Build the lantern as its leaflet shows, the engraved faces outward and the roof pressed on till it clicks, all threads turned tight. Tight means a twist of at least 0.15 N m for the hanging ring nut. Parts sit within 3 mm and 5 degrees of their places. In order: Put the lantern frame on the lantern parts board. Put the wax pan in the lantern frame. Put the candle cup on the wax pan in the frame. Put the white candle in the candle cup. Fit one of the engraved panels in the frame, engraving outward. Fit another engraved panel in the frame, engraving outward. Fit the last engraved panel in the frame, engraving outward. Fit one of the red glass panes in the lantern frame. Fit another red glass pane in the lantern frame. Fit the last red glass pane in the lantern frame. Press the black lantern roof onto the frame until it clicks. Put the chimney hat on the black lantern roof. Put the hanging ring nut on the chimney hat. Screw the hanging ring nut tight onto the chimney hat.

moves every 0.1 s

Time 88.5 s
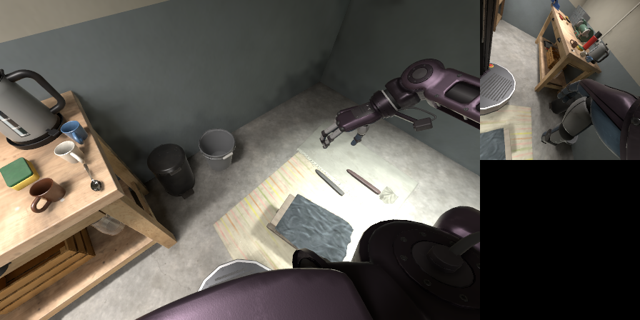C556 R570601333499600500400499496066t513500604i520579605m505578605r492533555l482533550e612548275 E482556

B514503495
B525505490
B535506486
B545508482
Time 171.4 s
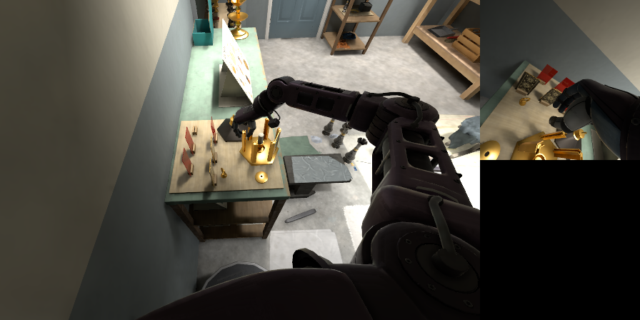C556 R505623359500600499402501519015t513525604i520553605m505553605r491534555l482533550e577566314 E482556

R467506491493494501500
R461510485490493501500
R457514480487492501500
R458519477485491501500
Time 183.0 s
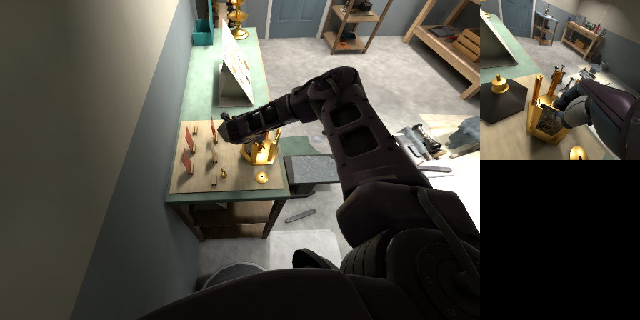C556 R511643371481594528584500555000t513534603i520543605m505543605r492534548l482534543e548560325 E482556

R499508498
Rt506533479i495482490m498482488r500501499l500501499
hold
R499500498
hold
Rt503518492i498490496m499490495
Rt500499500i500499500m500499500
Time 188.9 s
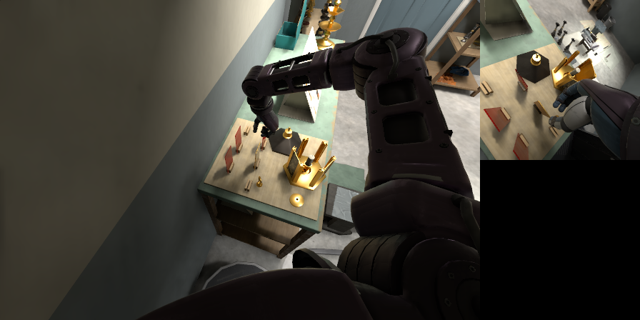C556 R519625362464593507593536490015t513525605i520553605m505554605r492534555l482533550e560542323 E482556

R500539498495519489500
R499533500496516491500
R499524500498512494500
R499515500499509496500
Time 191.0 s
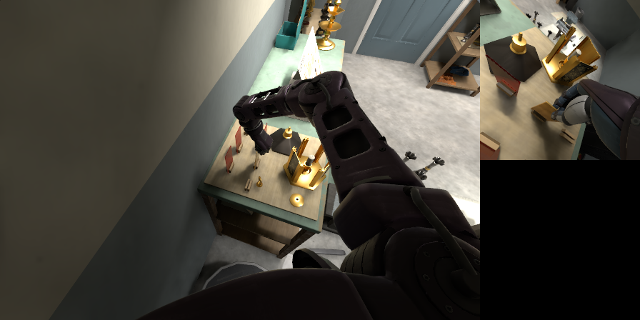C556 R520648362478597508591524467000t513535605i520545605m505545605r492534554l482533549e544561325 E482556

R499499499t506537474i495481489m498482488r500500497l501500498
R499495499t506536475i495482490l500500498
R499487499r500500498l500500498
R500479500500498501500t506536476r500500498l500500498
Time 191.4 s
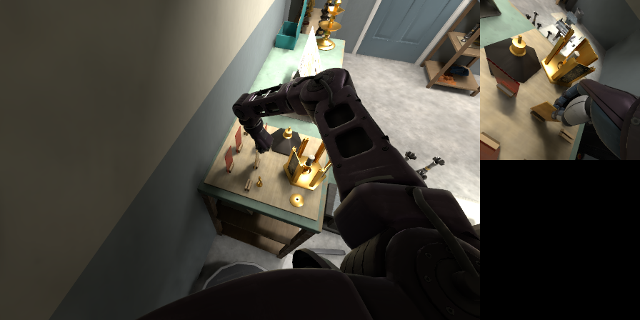C556 R520645362478597508591524467000t513535604i519545605m505545605r492534551l482533546e545560325 E482556

R503473500500495500500r500500498e510477501
R509472501501488501500r500500498l500501498
R516475503501480502500
R523478505501474504500r500501498l500501498
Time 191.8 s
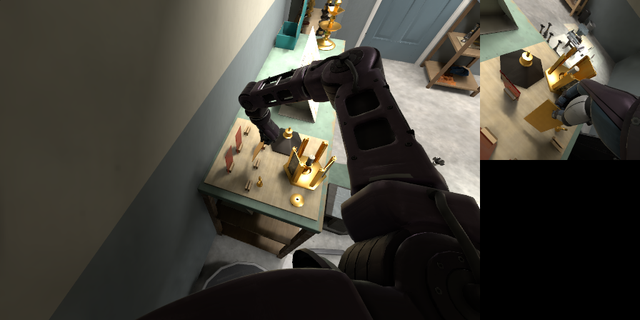C556 R525635363474597504596526487000t513536604i519545605m505545605r492534549l482534544e552550325 E482556

R527477506501472506500
R529474508501471507500
R532471510501471506500
R534468512501472503500t505534477i496481490r499501499l500501499e537483483
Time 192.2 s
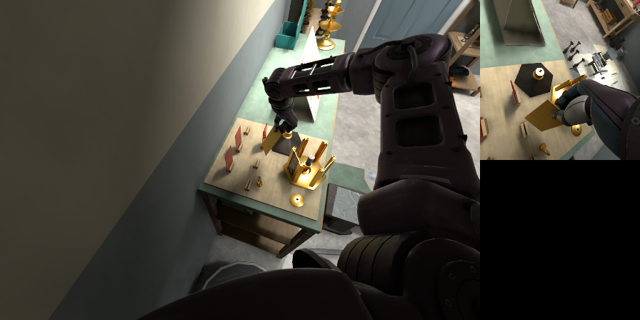C556 R537624367467594493590534526000t513536604i519545605m505545605r492535548l482534543e568543320 E482556

R536465514502472500500e533483482
R538466513504472496500e532488481
R538470510506473493500e533496479
R539475506508473491500e534501477
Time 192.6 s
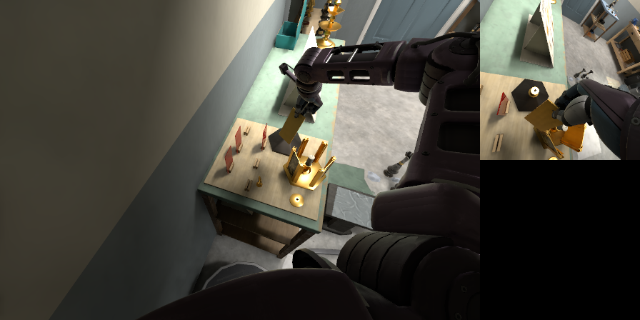C556 R553612372476596488575526560000t513536604i520545605m505545605r491535547l482535542e582539312 E482556

R539483502509473491500e536507473
R538491498509473491500e536513470
R536497495509474492500e534518469
R530502494508476493500e528515471
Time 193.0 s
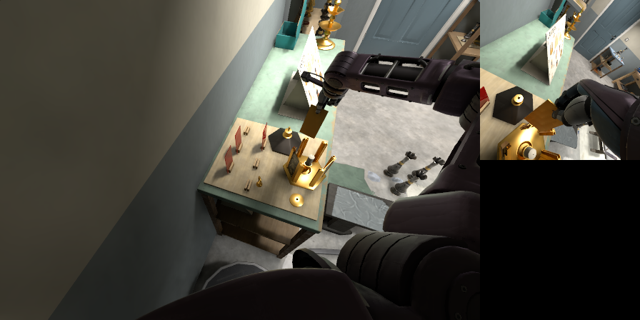C556 R569609372492599494549509586000t513536604i520545605m505545605r491535547l482535542e595543301 E482556

R522505495507480494500
R514506497505485495500
R509505498503490496500
R504503499502494497500
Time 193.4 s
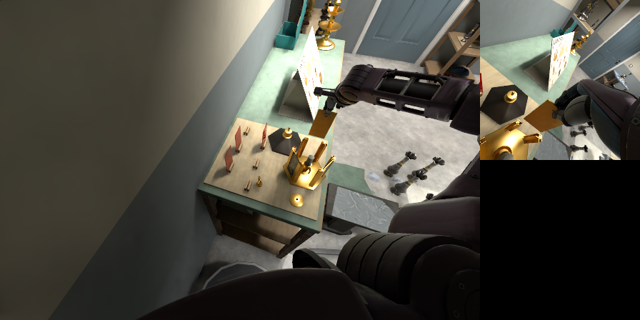C556 R575611372499600499532501595000t513536604i520545605m505545605r491535547l482535542e601546294 E482556

R501501499
hold
hold
hold
R499499498500499500500
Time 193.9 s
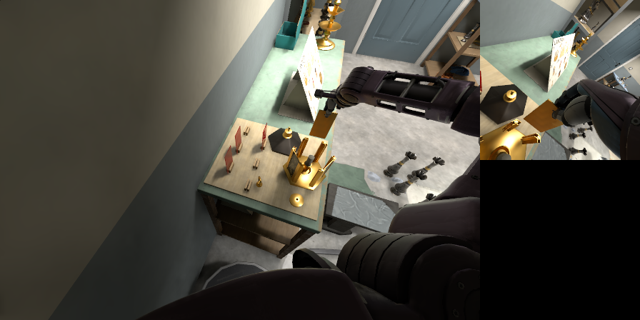C556 R575612372500600500531500595000t513536604i520545605m505545605r491535547l482535542e602547293 E482556

R498500496500498501500
R498500495500498501500
R498500495
R498500495500498500500
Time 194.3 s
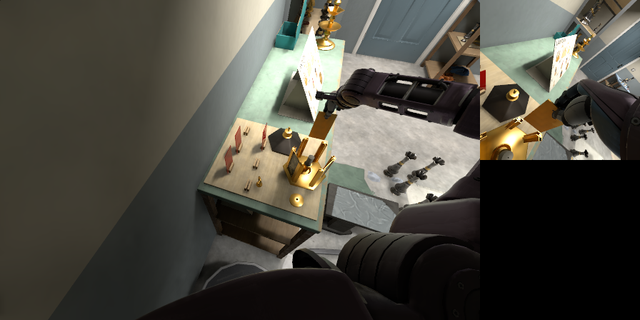C556 R575612370499600500528500596000t513536604i520545605m505545605r491535547l482535542e603547292 E482556

R498502495
R498503497
R498504498
R498504499t505533478r500501500
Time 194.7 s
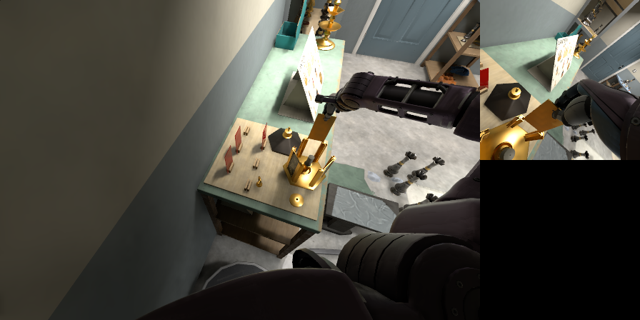C556 R574614369499600500527500596000t513536604i520545605m505545605r491535547l482535542e603547292 E482556

R499504499
R499504499
R499505499
R499505499
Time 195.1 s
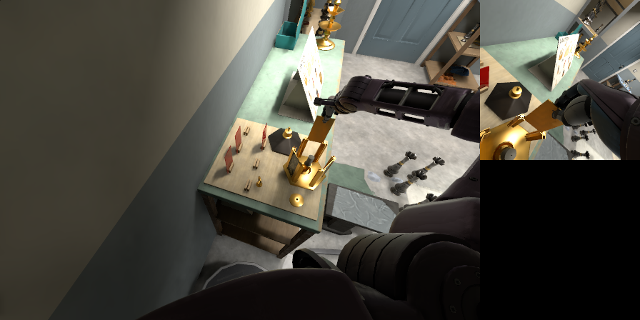C556 R574616369499600500527500596000t513536604i520545605m505545605r491536547l482535542e602548292 E482556

R499504499
hold
hold
hold
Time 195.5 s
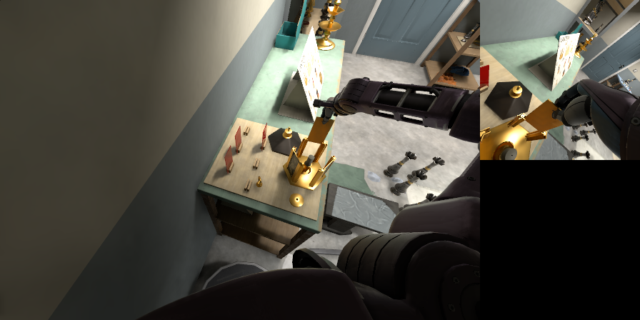C556 R574617369499600500527500596000t513536604i520545605m505545605r491536547l482535542e602548293 E482556

R499507498
R499515498
R499522498
R499526498
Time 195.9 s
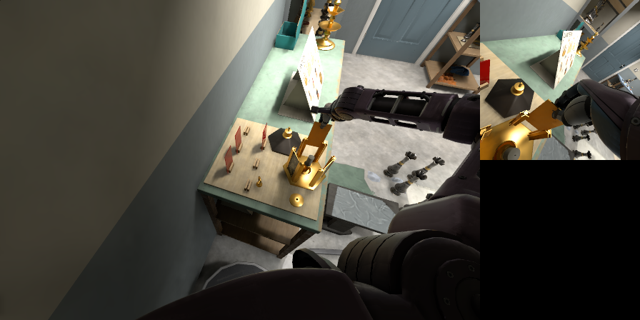C556 R574624369499600500527501596000t513536604i520545605m505545605r491536547l482535542e601549294 E482556

R499531498
R499534498e492515509
R499535499e492517508
R499533499e491515509
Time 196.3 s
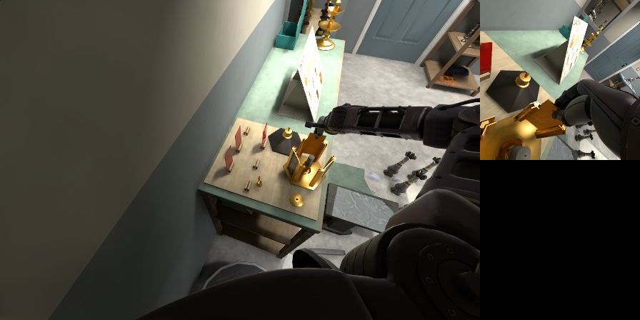C556 R574638369499600500527501596000t513536604i520545605m505545605r491536547l482535542e598555298 E482556

R499525499
R499517499501499500500
R500508499
hold
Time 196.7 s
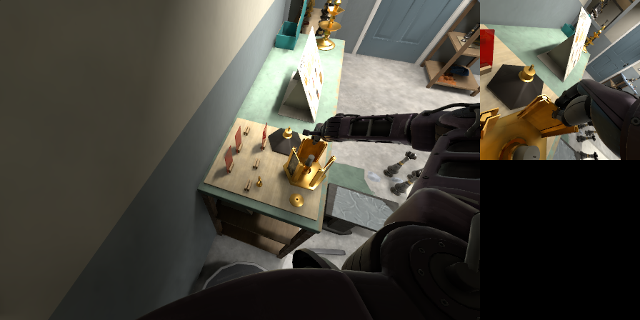C556 R574645368499600500526500597000t513536604i520545605m505545605r491536547l482535542e596558300 E482556

R499499500
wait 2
Rt502518492i498490496m499490495
Rt500501500i500499500m500499500
Rt500498500i500502500m500502500
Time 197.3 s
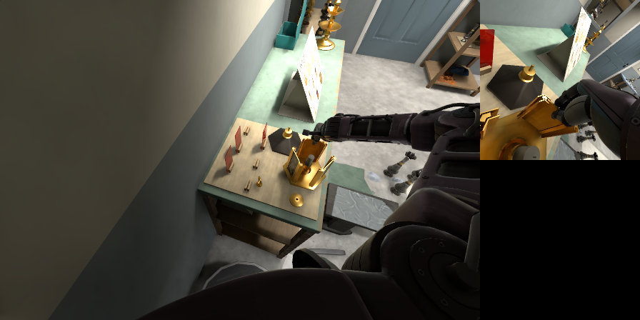C556 R574645369499600500526500597000t513535604i520546605m506545605r491536547l482535542e596558300 E482556

Rt500497500i500504500m500504500
Rt500492499i500508499m500508499r500500501l500499501
Rt500492500i500506500m500506500r500500503l500498504
Rt500494500r500499503l500499503
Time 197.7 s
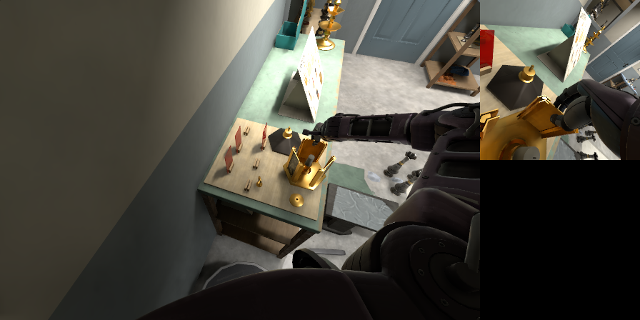C556 R574644369499600500526500597012t513528604i520552605m506552605r492536548l482534544e596558300 E482556

Rr500498505l501498503
R499496499l501499504
R499488499r500500503
R497483505500498499500r500500502
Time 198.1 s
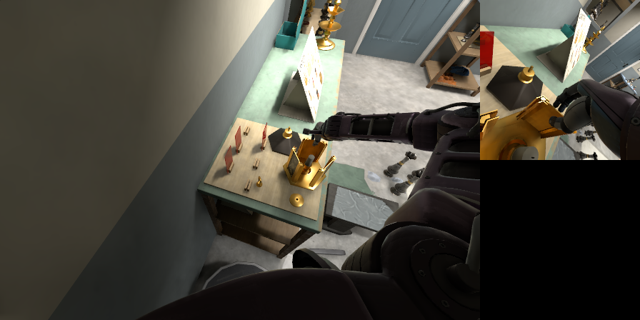C556 R574643369499600501526500597015t513525604i520553605m506553605r492534553l482532548e596557299 E482556

R493482514499493498500r500500502l500500501
R488485528498486496500l500500501
R484491540498478493500
R484496542499477492500
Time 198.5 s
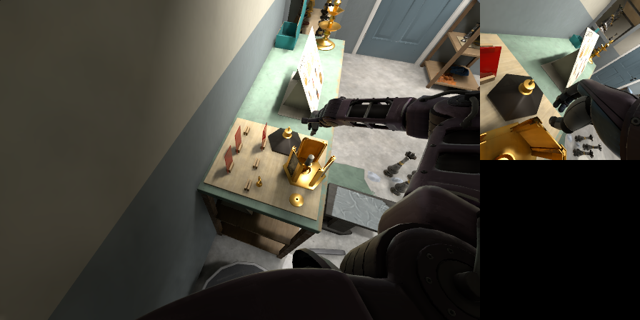C556 R571637379504600498508501600015t513525604i520553605m506553605r492534555l482533550e591555306 E482556

R486497534500480494500
R489498525501484495500
R491498521501485496500e481510512
R489499518501485496500e484516509
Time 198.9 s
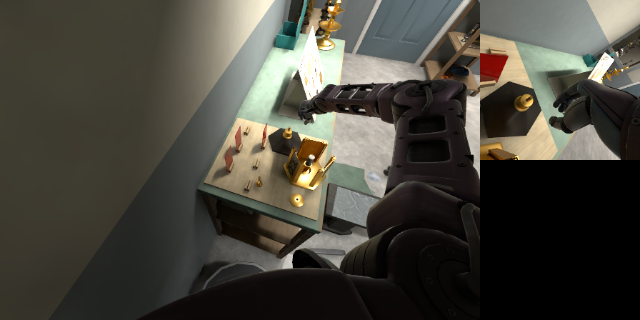C556 R566637391512599500483502599015t513525604i520553605m506553605r492534555l482533550e581557313 E482556

R487499515501485497500e485514508
R486499512501485497500
R486499511501485497500
R481499508501482497500
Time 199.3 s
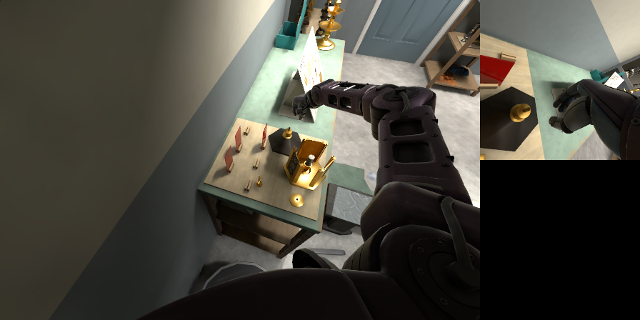C556 R561637398515599504463502593015t513525604i520553605m506553605r492534555l482533550e575562316 E482556

R473500504501476497500
R465500497503472496500
R459500489504470496500
R459499483505470497500
